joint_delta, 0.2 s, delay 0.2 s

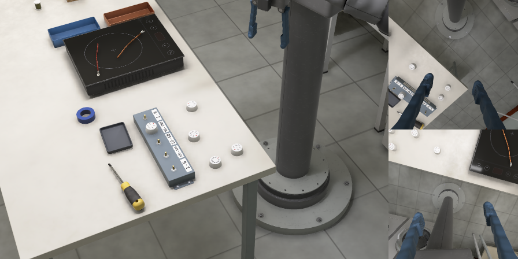R joints 115 34 -79 125 -100 121 -133, 327 -94 345, 0 0 -100, 11 -99 0, 124. L joints 109 46 -83 121 -111 124 -128, 393 169 308, -2 0 -100, -29 96 0, 84. Camera 1427 1086 1327, -45 -55 -71, -75 66 -4

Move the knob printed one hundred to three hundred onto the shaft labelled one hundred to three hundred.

L412433510387441470846471
